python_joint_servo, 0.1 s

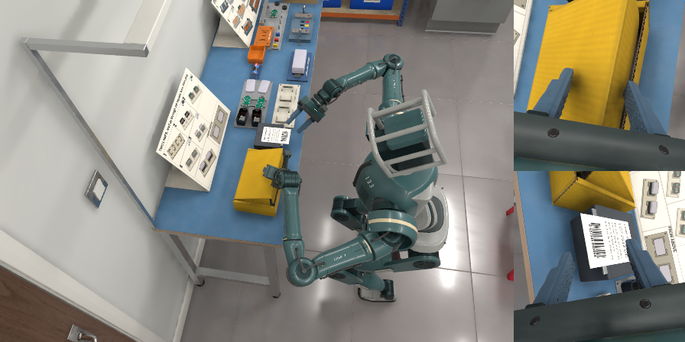R joints 115 93 -105 136 -86 39 -64, 417 -231 110, 64 57 -51, 62 1 79, 60. L joints 93 36 -76 114 -98 65 -19, 466 2 111, 38 -54 -75, -88 3 -47, 59. Torso joints 202. Base. Camera 268 813 1480, 16 -50 -85, -98 -18 -8
right.servo_j([2.009, 1.624, -1.831, 2.371, -1.500, 0.681, -1.110])
right.gripper.move(0.060)
left.servo_j([1.621, 0.633, -1.327, 1.984, -1.718, 1.142, -0.338])
left.gripper.move(0.059)
torso.move(0.202)
base.move(0.000, 0.000, 0.000)

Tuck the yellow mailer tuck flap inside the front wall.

right.servo_j([2.009, 1.623, -1.831, 2.370, -1.500, 0.681, -1.109])
left.servo_j([1.618, 0.589, -1.307, 1.858, -1.522, 1.228, -0.393])
left.gripper.move(0.062)
